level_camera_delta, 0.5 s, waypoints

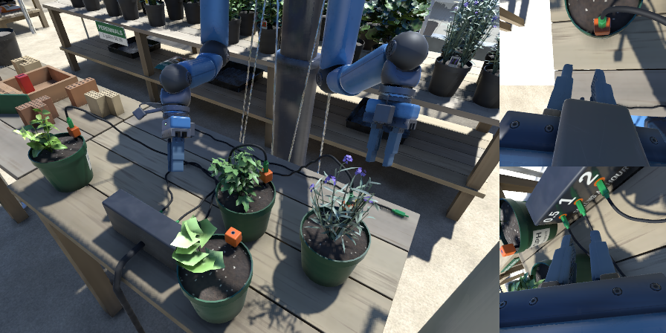R -189 509 588, 0 76 -65, -49 56 67, 22. L 284 425 519, -14 89 -44, -69 23 69, 27. Base. Camera 669, 0 65 76, 100 0 0

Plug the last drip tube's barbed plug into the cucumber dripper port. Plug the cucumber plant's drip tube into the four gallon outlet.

R454485678534559506500 L563546534523526446508 B500500500
